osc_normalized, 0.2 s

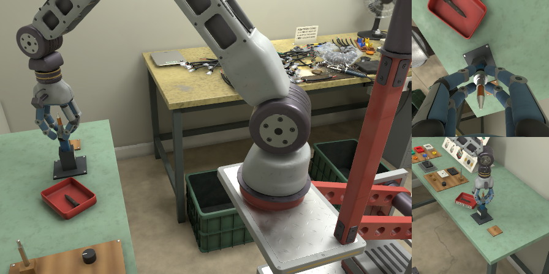R 778 -311 123, 0 0 -100, 93 -36 0, 14, tips 19 -15 147, 18 15 147, -18 15 147, -18 -15 146. Camera 665 598 613, -27 -81 -52, -95 31 0

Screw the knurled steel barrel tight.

[0.000, 0.000, 0.000, -0.001, 0.000, 0.664, 0.77, 0.000, 0.000, 0.000, 0.000, 0.000, 0.000, 0.000, 0.000, 0.000, 0.000, 0.000, 0.000]
